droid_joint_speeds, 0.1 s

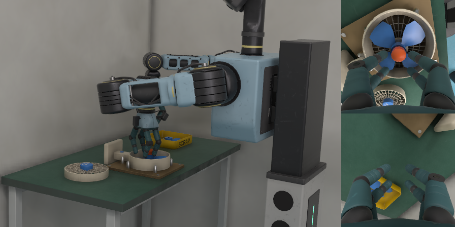R joints 89 45 -88 88 89 -91 5, 529 -226 126, 0 0 -100, 79 61 0, 26, tips 19 -21 131, 19 21 131, -19 21 131, -19 -21 131. L joints 79 12 -88 91 79 -90 59, 425 -31 64, 0 0 -100, -93 36 0, 37, tips 18 26 131, 19 -27 131, -19 -27 131, -19 27 131. Torso joints 655. Base. Camera -572 1534 532, 49 -85 -18, -86 -51 4

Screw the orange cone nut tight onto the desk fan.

[0.00, 0.00, 0.00, 0.00, 0.00, -0.01, 0.00, 0.77, 0.000, 0.000, 0.000, 0.000, 0.000, 0.000, 0.000, 0.000, 0.000, 0.000, 0.000, 0.000, -0.07, -0.01, 0.06, 0.06, -0.04, -0.10, 1.48, 0.67, 0.000, 0.000, 0.000, 0.000, 0.000, 0.000, 0.000, 0.000, 0.000, 0.000, 0.000, 0.000, -0.003, 0.000, 0.000, 0.00]
